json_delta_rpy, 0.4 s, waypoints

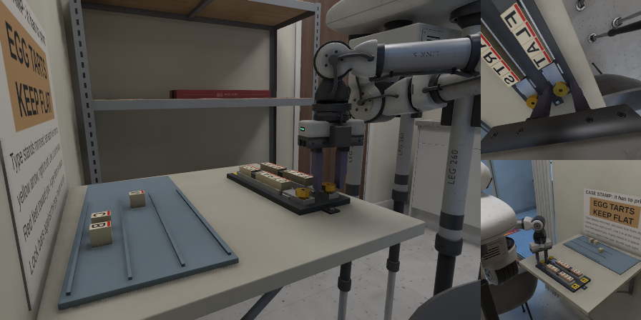R 516 122 39, 0 0 -100, -96 28 0, 35. Base. Camera 913 515 194, -45 -87 -20, -88 47 -2

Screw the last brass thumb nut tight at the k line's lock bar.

{"arm": {"position": {"x": -0.1, "y": 0.1, "z": 1.0}, "rotation": {"roll": 0.1, "pitch": 0.0, "yaw": 57.0}}, "base": {"forward": 0.0, "left": -0.2, "turn_left": 0.0}}
